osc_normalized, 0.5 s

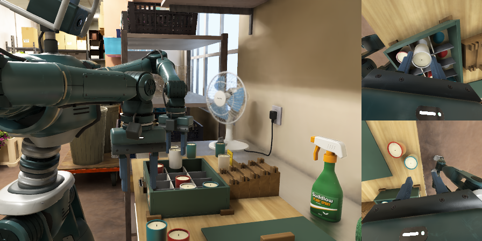R 324 -270 164, 0 0 -100, -95 -30 0, 50. L 386 124 133, 0 1 -100, 92 -39 0, 45. Base. Camera 430 -898 407, -3 99 -16, 100 3 1

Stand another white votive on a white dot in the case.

[0.000, 0.000, 0.000, 0.000, 0.000, 0.000, 0.09, 0.000, -0.001, -0.136, 0.000, 0.000, 0.000, 0.31, 0.000, 0.000, 0.000]
